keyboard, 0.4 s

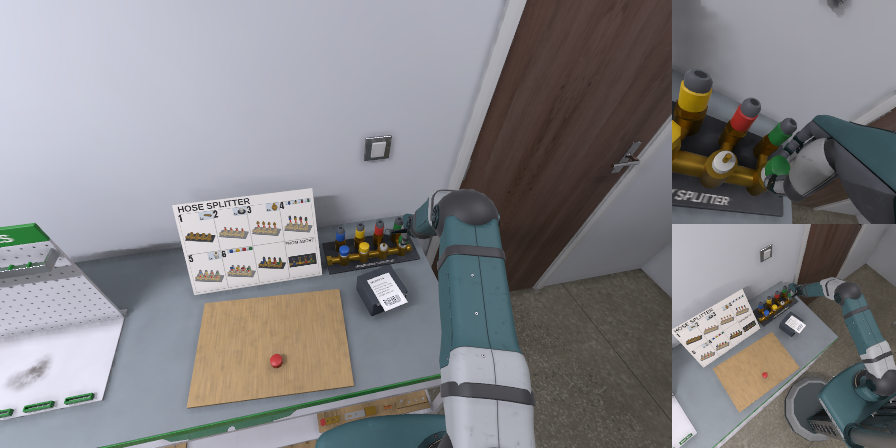R 232 842 733, -5 100 6, 19 -5 98, 16, tips 17 25 124, 15 67 125, 6 45 62. Base. Camera 928, 0 73 69, 100 0 0

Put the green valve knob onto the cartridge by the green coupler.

> f4 x15 thumb -1 0 0 middle 0 0 1
